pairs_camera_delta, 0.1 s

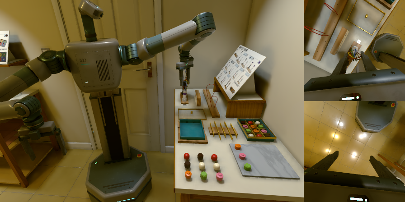R -483 252 802, 6 89 45, 98 -13 14, 128. L 251 -134 1296, 10 91 41, -85 29 -45, 52. Base. Camera 635, -6 -89 -45

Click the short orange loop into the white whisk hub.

R: position x=+0 y=+0 z=+0 rotation rx=-0.1 ry=+0.1 rz=-0.1 | L: position x=+0 y=-7 z=-4 rotation rx=+0.0 ry=+0.1 rz=+0.0 grip=-10 | base forward=+0 left=+0 turn_left=+0.0
